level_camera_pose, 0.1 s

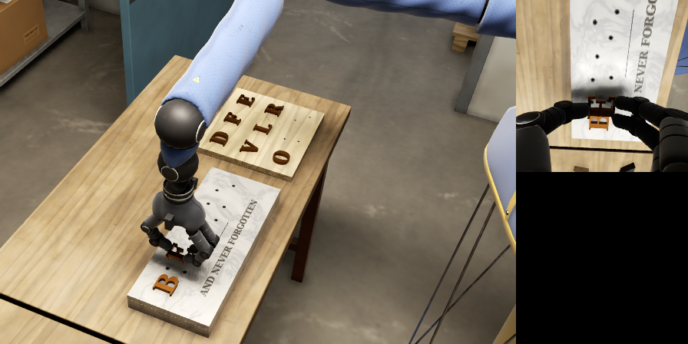R -83 1104 904, 0 100 0, 93 0 -36, 35, tips 0 -30 159, 15 27 161, -15 27 161. Base. Camera 1182, 5 69 73, 100 -8 0
R479776476500600500593500464035t500500500i500500500m500500500 B500500500

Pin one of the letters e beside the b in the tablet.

R479778476500600500593500464021t500509496i500493497m500493497
